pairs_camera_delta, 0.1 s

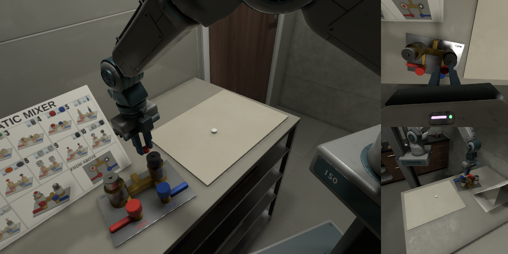R -127 55 608, 8 78 62, 64 -52 57, 21. Base. Camera 571, -8 -78 -62

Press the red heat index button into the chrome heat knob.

position x=-46 y=+14 z=-25 rotation rx=-0.1 ry=-1.0 rz=-0.1 grip=-21 | base forward=+0 left=+0 turn_left=+0.0
